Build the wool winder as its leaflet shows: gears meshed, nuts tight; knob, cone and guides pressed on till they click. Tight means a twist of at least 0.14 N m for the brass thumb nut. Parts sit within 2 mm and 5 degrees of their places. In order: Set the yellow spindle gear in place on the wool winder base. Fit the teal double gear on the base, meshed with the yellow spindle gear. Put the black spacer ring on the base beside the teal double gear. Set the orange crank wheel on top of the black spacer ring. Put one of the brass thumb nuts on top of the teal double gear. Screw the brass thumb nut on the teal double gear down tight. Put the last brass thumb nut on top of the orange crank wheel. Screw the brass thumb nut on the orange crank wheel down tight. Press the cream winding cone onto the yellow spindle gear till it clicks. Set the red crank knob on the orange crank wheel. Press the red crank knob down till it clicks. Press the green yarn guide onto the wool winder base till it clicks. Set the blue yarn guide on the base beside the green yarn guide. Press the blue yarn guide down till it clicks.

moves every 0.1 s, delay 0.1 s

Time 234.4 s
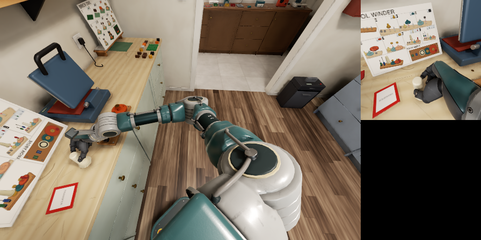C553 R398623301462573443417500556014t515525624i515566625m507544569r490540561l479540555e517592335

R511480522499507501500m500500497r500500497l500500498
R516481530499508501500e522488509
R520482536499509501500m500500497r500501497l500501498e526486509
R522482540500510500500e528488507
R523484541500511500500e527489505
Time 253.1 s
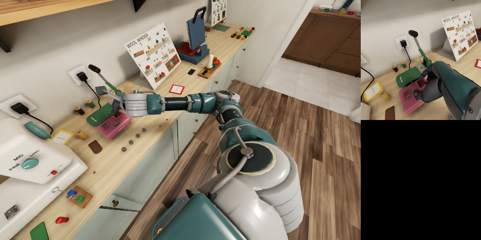C553 R427605346430571493489498599019t515523625i515571625m506543574r490540566l479539559e544588338

B489518512
B494511508
hold
B500501501
B500501500
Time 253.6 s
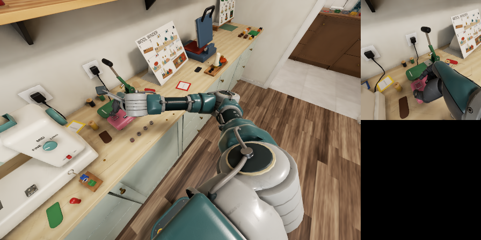C553 R427605346430571493489498599019t515523625i515571625m506543574r490540566l479539559e544588337

B499503501
B498504502
B497505504
B496505504
B496506504
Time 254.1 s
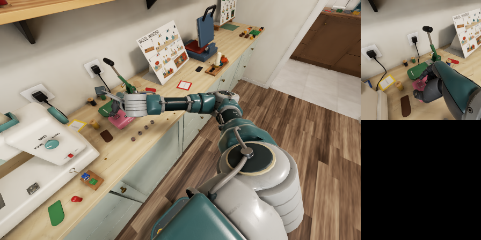C553 R426605345430571493488498599019t515523625i515571625m506543574r490540566l479539559e543588337

B496506504
B496507505
B496508506
B495508506
B495508506
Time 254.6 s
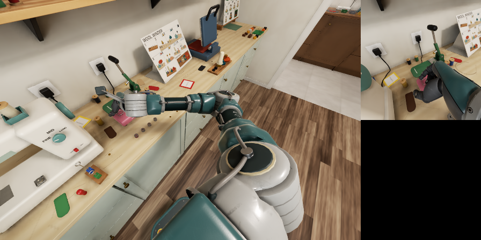C553 R426605345430571493488498599019t515523625i515571625m506543574r490540566l479539559e543588337

B494509506
B495510506
B494510507
B494509507
B494509507
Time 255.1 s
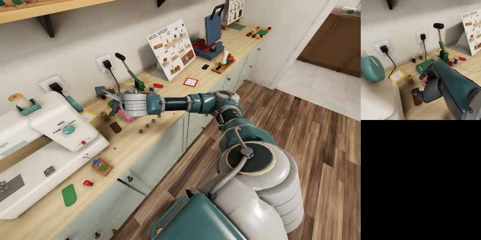C553 R427605345430571493488498599019t515523625i515571625m506543574r490540566l479539559e543588337

B495509506
B495509506
B495509506
B495509506
B495508506
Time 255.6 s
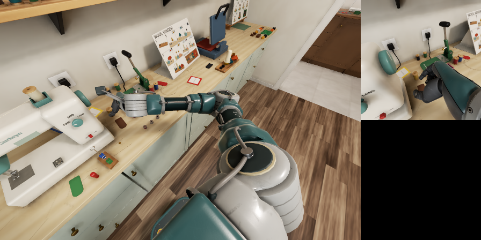C553 R426605345430571493488498599019t515523625i515571625m506543574r490540566l479539559e543588337

B495507505
B496507505
B496507504
B497506504
B497505504
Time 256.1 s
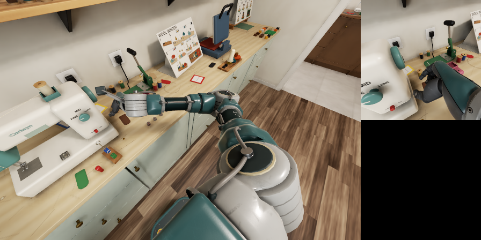C553 R427605345430571493488498599019t515523625i515571625m506543574r490540566l479539559e543588337

B498504503
B498503502
hold
hold
B500501501
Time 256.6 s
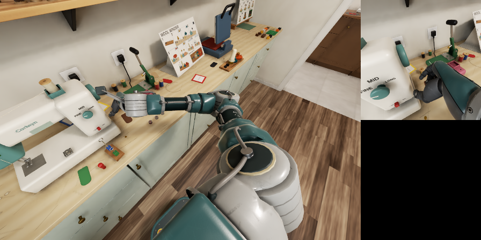C553 R427605345430571493488498599019t515523625i515571625m506543574r490540566l479539559e543588337

hold
B499502501
B498502501
B498503502
B498504503
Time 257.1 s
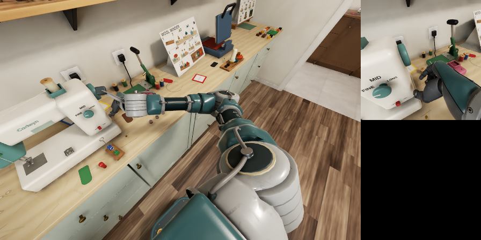C553 R426605345430571493488498599019t515523625i515571625m506543574r490540566l479539559e543588337

B497504503
B497504503
B497504503
B498505503
B498504503
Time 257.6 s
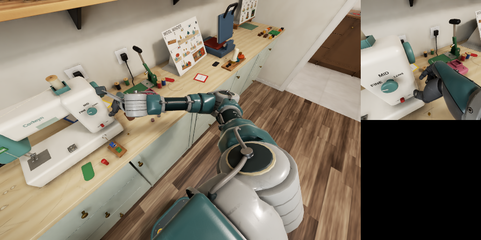C553 R426605345430571493488498599019t515523625i515571625m506543574r490540566l479539559e543588337

B498503502
B498502502
B499502501
hold
hold
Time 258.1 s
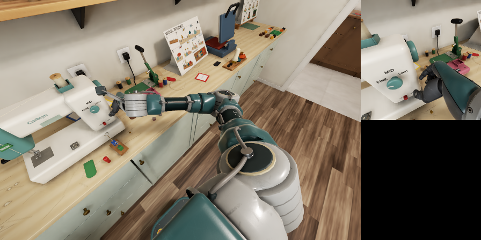C553 R427605345430571493488498599019t515523625i515571625m506543574r490540566l479539559e543588337

hold
hold
hold
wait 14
R510507493500500503500
R521516486500501505500
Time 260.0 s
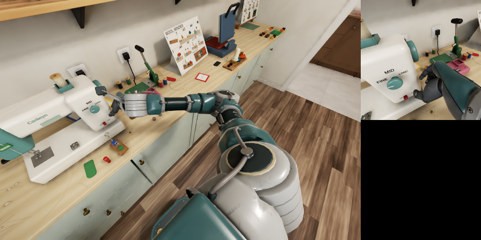C553 R428606344429570493489498599019t515523625i515571625m506543574r490540566l479539559e546589336

R529524479499502507500
R530527473499503507500
R527530465499505506500e526516481
R522529458499507505500e515522480
R515527453500509504500e501532477
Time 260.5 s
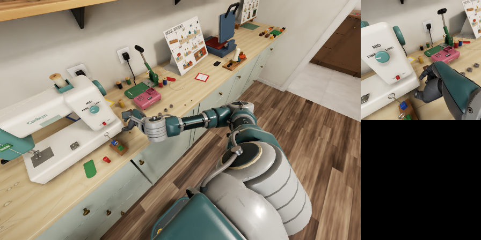C553 R442620329421562498496498600019t515523625i515571625m506543574r490540566l479539559e559597327

R509525449500511502500e489541472
R502521447499513501500e475547467
R496518446499514500500
R490515445499516498500
R484511447499517496500e447551435
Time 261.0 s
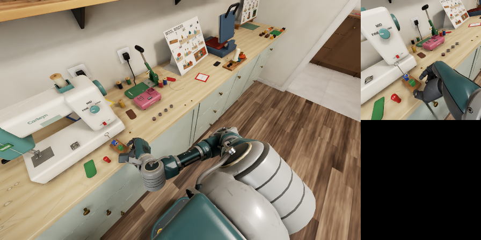C553 R443631303422560516520499598019t515523625i515571625m506543574r490540566l479539559e545622308

R477502458498517495500e444542428
R474494473497517494500e446529431
R480489493497514495500e458514450
R489489508498511496500e473506469
R496493511499506498500e487502486
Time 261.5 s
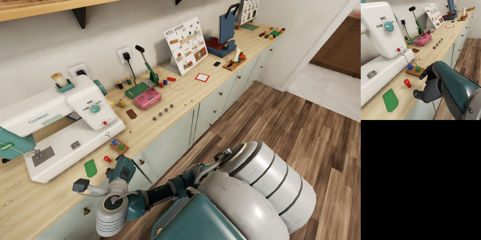C553 R434628294434568533545500589019t515523625i515571625m506543574r490540566l479539559e522635279

R499497504
hold
hold
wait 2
R500500499
R500500500
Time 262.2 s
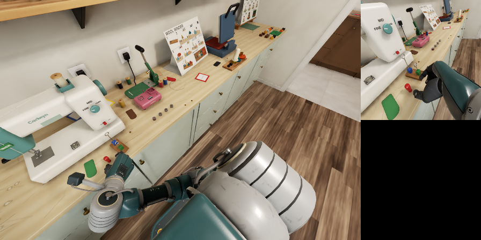C553 R433628295435568534547500589019t515523625i515571625m506543574r490540566l479539559e521635278

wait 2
R500499499
hold
R495501500
R487505502
R481510504
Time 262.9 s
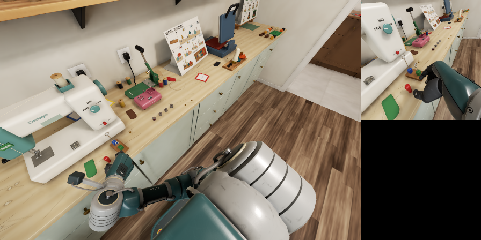C553 R432628296435568534546500589019t515523625i515571625m506543574r490540566l479539559e519635278

R480513505
R483513506
R487511505
R492509503t500506500i500495500
R495506502
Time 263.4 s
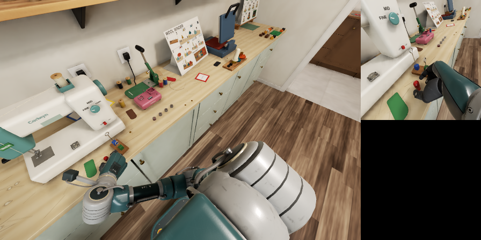C553 R423634299435568534547500588019t515523625i515571625m506543574r490540566l479539559e516634277

Rt500506500i500495500
Rt500506500i500495500
R500500499i500495500
Rt499506500i500494500
Rt499501499i500498499
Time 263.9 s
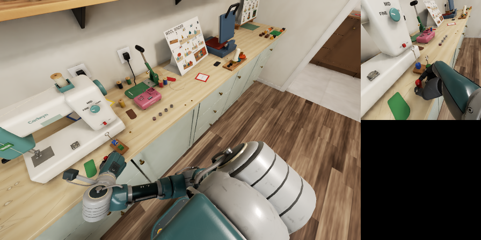C553 R422636300435568534547500589006t516532625i515564626m506543574r490540566l479539559e516634277

Rt500507498i501494498m500500499r500500499
Rt501512496i502489497m500500497r500500497l500501498
Rt502516495i502486496l501500497
Rm500500497r500500497l501500497
Ri502486495m500500497r500500497l501501498
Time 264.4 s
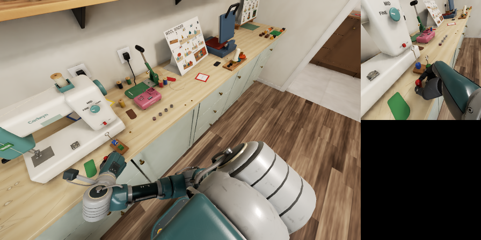C553 R422636300435568534547500588004t515534624i516562626m506544572r490540563l479539557e516634277

Rm500500497r500500497l501500498
R500496499m500500497r500500497l500500498e497498504
R500489499
R500481499500498500500m500500497r500501497l500500498
R501476499500496500500
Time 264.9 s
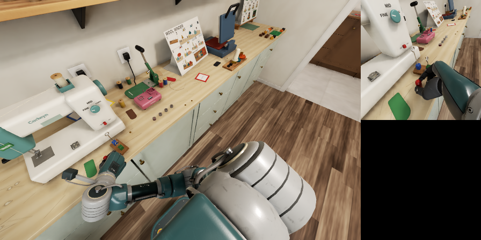C553 R422633300435568534546500589004t515533624i516562625m506544568r490540559l479539554e514634279

R504472500500493500500m500500497l500501498
R508466502501491500500e500496516
R513463509501489500500m500501498r499501499e505495524
R518464519500487500500e513494529
R521470530500486500500m500501499r500501499l500501499e523492533
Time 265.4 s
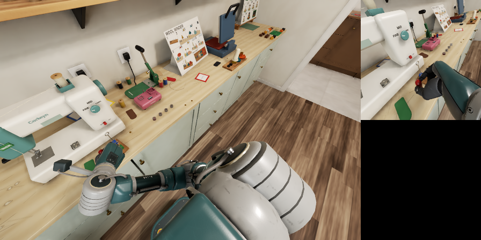C553 R426616303431568523532500595005t515533624i516562625m506545564r490541557l479540552e517632288

R521479539501486500500e533490535
R518487545501486500500e541487536
R516491547500486500500r499501499e545483535
R514494547500486500500e547480532
R514497546501486500500e546477528
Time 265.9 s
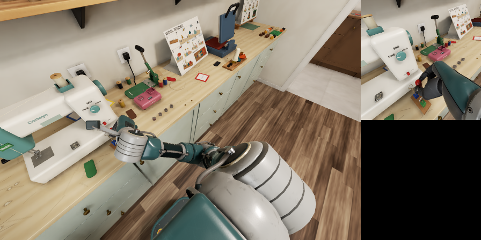C553 R435608324427568505507500600005t515533624i516562625m506545563r490542556l478541551e537624306

R515496540501487500500e543477523
R517493531500489501500e539477519
R514493518500492501500
R507496507
hold
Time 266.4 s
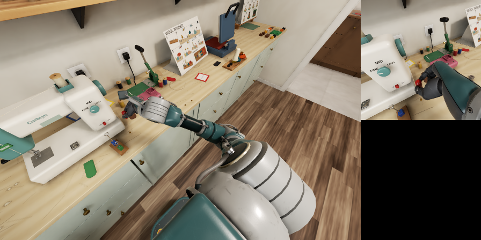C553 R443605340427568491487500599005t515533624i516562625m506545563r489543556l478541551e553614314

hold
hold
B500499500
Rt503516495 B501497499
B502493498
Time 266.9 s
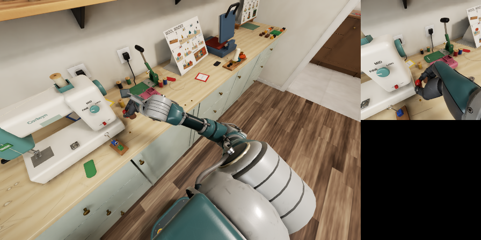C553 R443605341427568491487500599005t515533624i516562625m506545563r489543556l478541551e553615315

B503489496
B503484495
B504481494
B505477493
B506474492
